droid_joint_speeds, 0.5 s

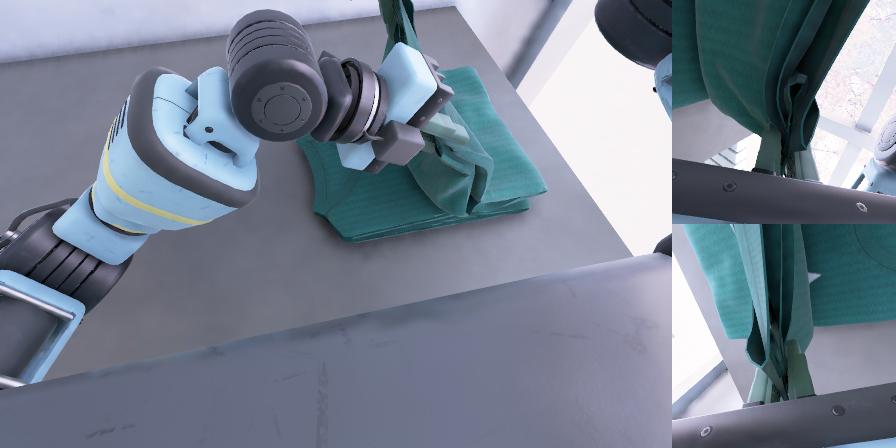R joints 129 18 -83 67 77 -115 -135, 625 -188 936, 1 -34 -94, -1 94 -34, 8. L joints 92 5 -59 108 67 -63 87, 415 -188 928, 0 -86 -50, 0 -50 86, 7. Torso joints 306. Base. Head -12 63. Camera 207 -13 1186, 44 -9 -89, -20 -98 0

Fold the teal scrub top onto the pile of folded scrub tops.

[0.16, 0.01, -0.10, -0.01, 0.13, 0.01, 0.00, 0.94, 0.10, -0.03, 0.05, 0.02, 0.02, -0.07, 0.06, 0.95, -0.043, 0.000, 0.000, 0.000, 0.00, 0.00]
